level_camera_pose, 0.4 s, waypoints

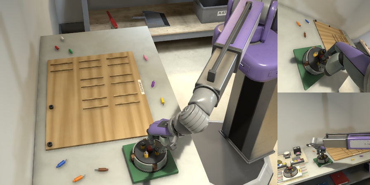R 64 894 720, 1 100 0, -78 1 62, 2, tips 15 32 121, 16 65 122, 7 33 70, -7 28 65, -17 31 57. Base. Camera 1847, 0 67 74, 100 0 0
R516724430501600500422501562002t500500500i500500500m500500500r500500500l500500500 B500500500

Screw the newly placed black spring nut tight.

R516723430500600500405501468008t500495501i500502500m500501507r499501505l499500505
